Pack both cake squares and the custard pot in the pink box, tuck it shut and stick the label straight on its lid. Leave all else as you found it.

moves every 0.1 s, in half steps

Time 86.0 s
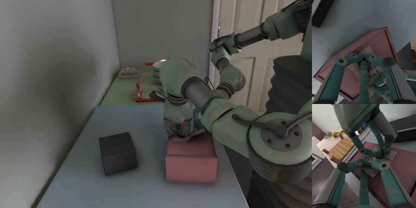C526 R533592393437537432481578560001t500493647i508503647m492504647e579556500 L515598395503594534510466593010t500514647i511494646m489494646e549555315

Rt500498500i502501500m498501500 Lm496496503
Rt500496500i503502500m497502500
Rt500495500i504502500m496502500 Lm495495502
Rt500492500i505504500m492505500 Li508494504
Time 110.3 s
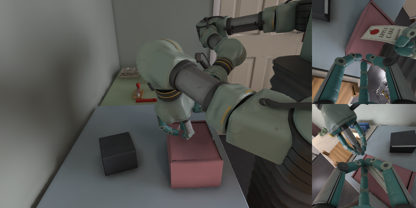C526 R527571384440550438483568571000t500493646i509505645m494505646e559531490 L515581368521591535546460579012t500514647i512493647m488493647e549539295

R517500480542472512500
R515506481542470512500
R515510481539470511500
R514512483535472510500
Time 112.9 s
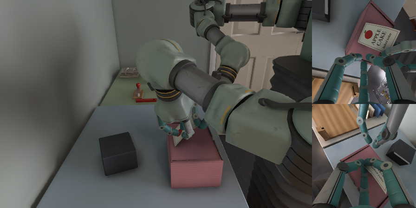C526 R530582378449569449446521581000t500493646i509505645m494505646e548514471 L515581368521591535546460579012t500514647i512493647m488493647e548539296

R524532503 L504512520
R526536502 L502512520
R523536501 L504510520
R519536500 L503510518
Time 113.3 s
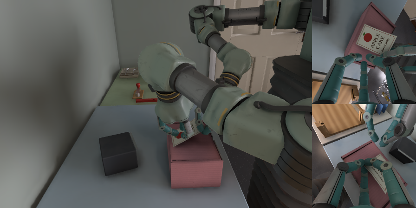C526 R534588378449569449446521582000t500493646i509505645m494505646e548521471 L515583371520592535546460579012t500514647i512493647m488493647e548540297

R515530500 L502508514502498499500
R510520499
L502502506
hold
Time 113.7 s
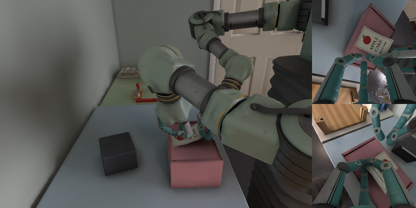C526 R535592378449569448446521581000t500493646i509505645m494505646e548525471 L515584373520591536545459579012t500514647i512493647m488493647e548542299

hold
hold
L503504516
L502512533e494516533
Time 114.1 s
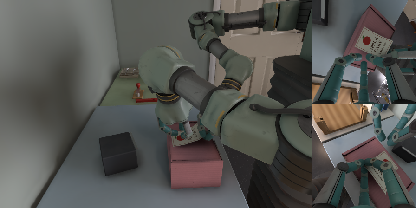C526 R535592378449569449446521582000t500493646i509505645m494505646e548525471 L515585374520591536545459579012t500514647i512493647m488493647e548542299

L502520554
L504528566
R503498501 L503534570
L502538566
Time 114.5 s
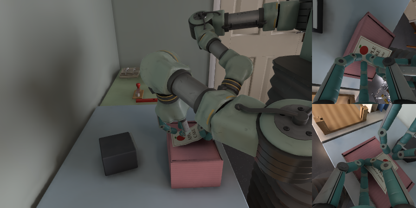C526 R535592378449569449446521582000t500493646i509505645m494505646e548525470 L515589382520591536545459579012t500514647i512493647m488493647e547545306

R503500501 L502544552
R502500499 L503548535
R500502500 L503546518
L504538507
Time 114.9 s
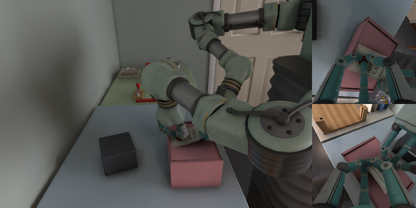C526 R535593378449569448446521581000t500493646i509505645m494505646e548525471 L515597389520591536545459579012t500514647i512493647m488493647e547549313

L503524501
R502500499
hold
Li502497501m499498501
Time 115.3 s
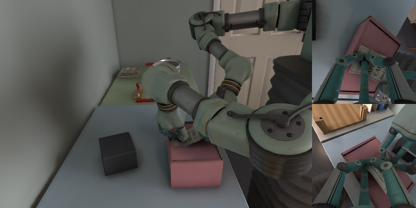C526 R535593378449569449446521582000t500493646i509505645m494505646e548526471 L514598389520591536545459579009t500514647i511496646m489495646e547550313

hold
Li503496501m499497501
Li503495502m498496502
hold
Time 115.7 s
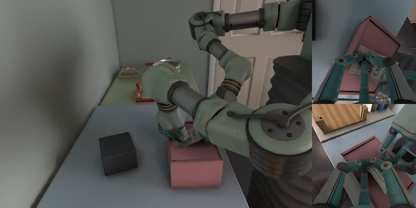C526 R535593378449569449446521582000t500493646i509505645m494505646e548526471 L515598389520591536545459579009t500514646i511495645m489495645e547550313

Li503494503m498495502
hold
Li503494503m497495503
Rt500496500i503502500m497501499 Li504493503m497495503
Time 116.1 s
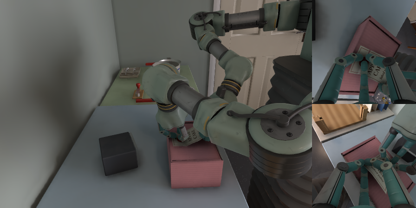C526 R535593378449569449446521582000t500493646i509505645m494505646e548526471 L515598389520591536545459579009t500514646i511495645m489494646e547550313

Rt500485501i511507502m487506501 Li504493504
Rt500481501i516510502m481510501 Lm497494503
Rt500481500i515509501m481510501 Li505493504
Rt500489500m485509500
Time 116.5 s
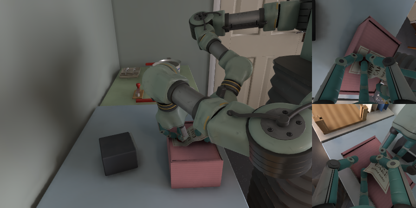C526 R535593378449569449446521582037t500473647i523514646m477513647e548526471 L515598389520591536545459579010t500514646i510494646m489494646e547550313

Rm490506500 Li506492504m496494503
Ri502501500m493504499
Rm496502500
Rm499501500 L504508499498500501500i507492504
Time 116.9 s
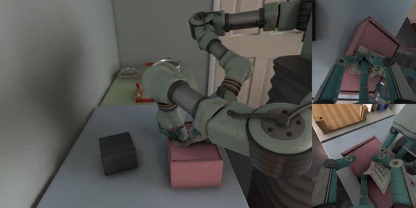C526 R535593378449569448446521581048t500470647i526515646m468518646e548526471 L515598389520591536545459579010t500514646i510494646m489494646e547550313

Rm501500500 Lm496494503
Rm503499500
Rm503498500 Li508491504m495494503
Rm504498501
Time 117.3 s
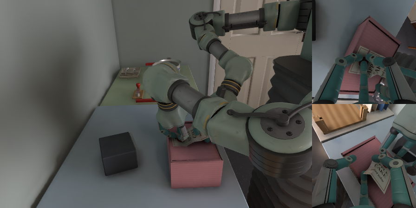C526 R535593378449569448446521581046t500470647i526515646m471517646e548526471 L515598389520591536545459579010t500514646i511494646m489493646e547550313

Rm503498501
Rm503498501 Li508491504
R509496495m503498500 Li509491504m494494503
R514496491
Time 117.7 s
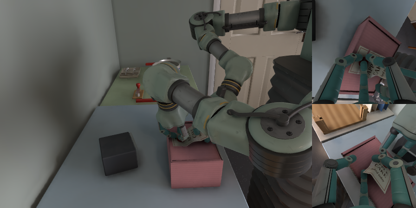C526 R535593378449569449446521582043t500470647i526515646m474515647e548526471 L515598389520591536545459579010t500514646i511493646m489493646e547550313

R524494488e497512490
R524494488m501500499
R520496490 Li510491504m493494503
Rm499497499
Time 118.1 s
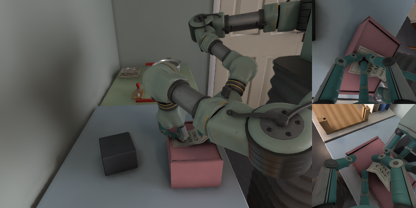C526 R538593377449569449446521581043t500470647i526515646m476517647e548527469 L515598389520591536545459579010t500514646i511493646m489493646e547550313

Rm498497500
Rm498500500
R502498499
Li510491505m492494504
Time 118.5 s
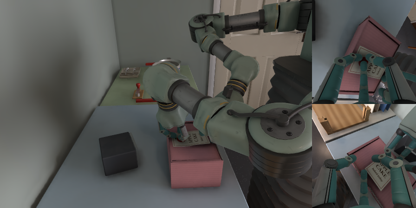C526 R539593376449569448446521581043t500470647i526515646m474515646e548528468 L515598389520591536545459579011t500514646i511493646m489493646e547550313

hold
hold
R508482506502500499500 Li511491505
R516466516
R517456541508502498500
